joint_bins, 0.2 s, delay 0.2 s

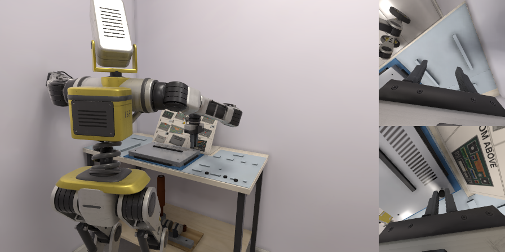R joints 62 48 -69 96 72 -92 -6, 462 -247 67, 0 0 -100, 77 -64 0, 16. L joints 101 45 -112 83 -80 77 -31, 509 272 132, -1 -1 -100, 91 41 -1, 70. Torso joints 366. Base. Camera -740 -379 427, 97 13 -20, 14 -99 3

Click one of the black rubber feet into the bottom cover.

126 128 127 127 127 130 128 21 128 128 128 128 128 128 128 161 128 128 128 128
